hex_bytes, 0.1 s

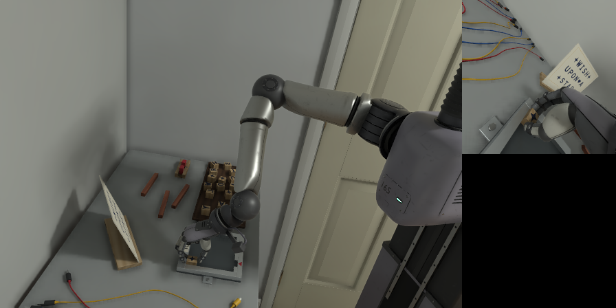R -5 666 663, -5 100 0, -100 -5 3, 22, tips 13 20 105, 20 56 105, 6 55 106, -8 36 47. Base. Camera 1495, 7 48 88, 99 -14 0

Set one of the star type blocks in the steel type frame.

8057FF7F0800800800A72800800800800800800800800800800800800800800800
